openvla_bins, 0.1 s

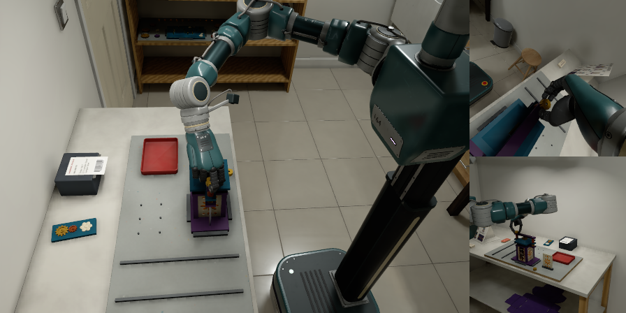R -58 57 894, -6 69 72, 40 68 -62, 24, tips 16 27 124, 24 64 125, 6 67 125, -10 42 56, -22 41 51. Base. Camera 916, 6 -70 -71

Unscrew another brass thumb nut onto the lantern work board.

128 128 128 128 149 151 62 128 128 128 128 130 128 128 128 128 128 127 130 127 128 129 128 128 128
